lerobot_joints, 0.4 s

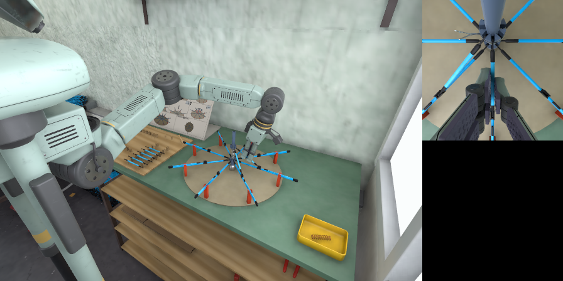R joints -7 109 96 86 74 101 13, 683 -270 97, 1 27 -96, 100 0 1, 3. Torso joints 598. Base. Camera 25 -530 562, 73 48 -50, 54 -84 -1
{"j1.pos": -7.0, "j2.pos": 109.2, "j3.pos": 96.3, "j4.pos": 86.0, "j5.pos": 74.2, "j6.pos": 100.7, "j7.pos": 13.2, "grip.pos": 3, "t1.pos": 597.7, "forward.pos": 0.0, "left.pos": 0.0, "turn_left.pos": 0.0}

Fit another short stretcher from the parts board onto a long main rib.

{"j1.pos": -7.0, "j2.pos": 109.2, "j3.pos": 96.3, "j4.pos": 86.0, "j5.pos": 74.2, "j6.pos": 100.7, "j7.pos": 13.2, "grip.pos": 12, "t1.pos": 597.7, "forward.pos": -0.1, "left.pos": 0.0, "turn_left.pos": 0.0}
